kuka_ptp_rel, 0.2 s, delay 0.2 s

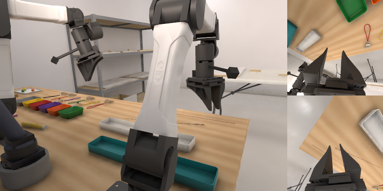R joints 3 28 78 76 93 -52, 423 -325 90, -2 -5 -100, -81 58 -1, 27. L joints 18 7 86 75 73 -30, 349 177 167, 10 -33 -94, 77 62 -14, 44. Camera -149 -443 280, 80 54 -25, 55 -84 -5

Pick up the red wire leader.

R: PTP_REL {A1 1.11, A2 8.14, A3 -9.04, A4 0.00, A5 0.69, A6 -9.85}
L: PTP_REL {A1 3.75, A2 -1.38, A3 0.00, A4 0.00, A5 -2.84, A6 -7.16}
